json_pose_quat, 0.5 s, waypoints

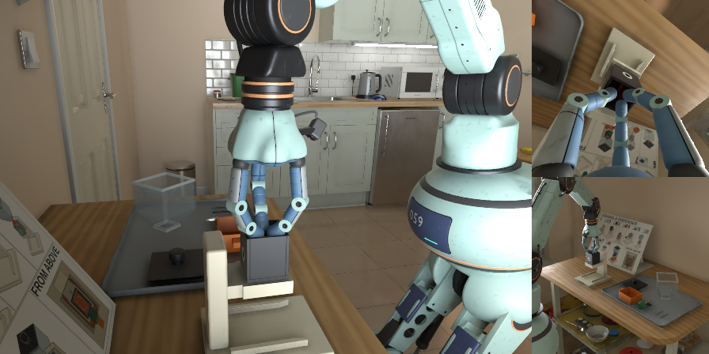R 500 264 169, 1 -1 -100, 1 100 -1, 10, tips 0 -15 147, 9 7 146, -10 7 146. Base. Camera 598 689 361, -22 -93 -28, -97 22 1
{"arm": {"position": [0.500, 0.264, 0.169], "rotation": [0.003, 0.003, 1.000, -0.007], "gripper": 0.010, "thumb": [0.000, -0.015, 0.147], "index": [0.009, 0.007, 0.146], "middle": [-0.010, 0.007, 0.146]}, "base": [0.000, 0.000, 0.000]}

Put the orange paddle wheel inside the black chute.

{"arm": {"position": [0.500, 0.264, 0.170], "gripper": 0.021, "thumb": [0.000, -0.017, 0.147], "index": [0.017, 0.008, 0.147], "middle": [-0.016, 0.009, 0.147]}}
